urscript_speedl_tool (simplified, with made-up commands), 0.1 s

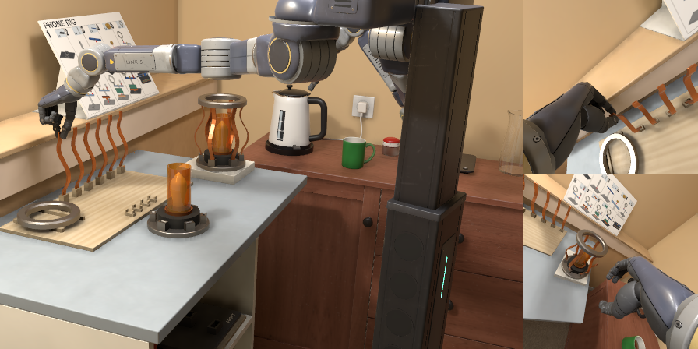R 130 334 1826, -17 98 11, -80 -20 56, 46, tips 15 16 124, 23 77 125, 6 77 125, -10 41 66, -21 39 59. L -487 440 1565, -6 100 3, 93 7 -36, 0, tips 15 -39 125, 16 -54 126, 7 -43 74, -10 -40 66, -21 -39 60. Base. Camera 637, 1 32 95, 100 -4 0

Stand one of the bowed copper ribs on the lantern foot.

right: speedl(in_tool([0.000, 0.000, 0.000, 0.00, 0.00, 0.00]), a=5)
right: rq_move(132)
right: set_thumb([0.000, 0.000, 0.000])
right: set_index([0.000, 0.000, 0.000])
right: set_middle([0.000, 0.000, 0.000])
right: set_ring([0.000, 0.000, 0.000])
right: set_little([0.000, 0.000, 0.000])
left: speedl(in_tool([0.000, 0.000, 0.000, 0.00, 0.00, 0.00]), a=5)
left: rq_move(255)
left: set_thumb([0.002, -0.024, -0.004])
left: set_index([0.001, 0.026, -0.005])
left: set_middle([0.000, 0.000, 0.000])
left: set_ring([0.000, 0.000, 0.000])
left: set_little([0.000, 0.000, 0.000])
set_base([0.000, 0.000, 0.00])
